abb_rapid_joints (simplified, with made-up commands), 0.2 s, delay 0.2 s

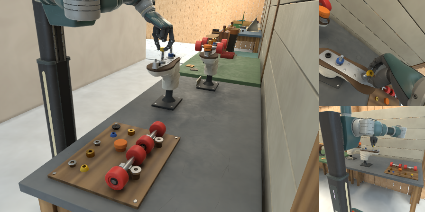R joints 82 33 -83 125 47 -96 88, 478 -2 1035, 3 -1 -100, 100 -1 3, 14, tips 14 33 124, 23 62 125, 5 62 124, -10 43 56, -22 41 51. Torso joints 734. Base. Camera 814 -921 1199, -32 86 -40, 93 36 5
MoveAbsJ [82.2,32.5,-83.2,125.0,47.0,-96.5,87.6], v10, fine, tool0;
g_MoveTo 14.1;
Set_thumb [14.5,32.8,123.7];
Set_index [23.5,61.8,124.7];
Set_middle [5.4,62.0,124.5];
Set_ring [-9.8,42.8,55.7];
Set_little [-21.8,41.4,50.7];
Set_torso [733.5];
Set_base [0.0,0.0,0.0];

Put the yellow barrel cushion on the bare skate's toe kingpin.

MoveAbsJ [81.0,32.7,-84.1,124.8,45.3,-95.7,87.8], v60, fine, tool0;
g_MoveTo 0.4;
Set_thumb [16.1,48.2,118.7];
Set_index [22.0,52.3,121.7];
Set_middle [5.5,53.5,120.9];
Set_ring [-10.0,42.8,55.8];
Set_little [-21.3,41.2,51.0];
Set_base [-0.1,-0.1,0.0];
